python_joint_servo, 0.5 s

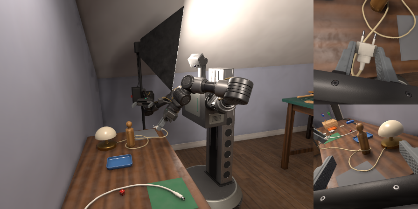R joints 55 33 -32 136 -51 -31 -85, 509 -46 165, 57 82 -7, 82 -57 0, 110. L joints 135 60 -110 132 -64 1 145, 498 291 123, 55 -27 -79, -38 -92 5, 34. Torso joints 503. Camera 808 1214 488, -30 -92 -24, -94 33 -5
right.servo_j([0.952, 0.582, -0.555, 2.371, -0.899, -0.534, -1.489])
right.gripper.move(0.110)
left.servo_j([2.356, 1.045, -1.922, 2.311, -1.111, 0.025, 2.524])
left.gripper.move(0.034)
torso.move(0.503)

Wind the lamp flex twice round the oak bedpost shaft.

right.servo_j([0.950, 0.580, -0.556, 2.372, -0.898, -0.537, -1.492])
left.servo_j([2.408, 1.182, -1.991, 2.046, -1.293, 0.072, 2.460])
left.gripper.move(0.000)
torso.move(0.504)
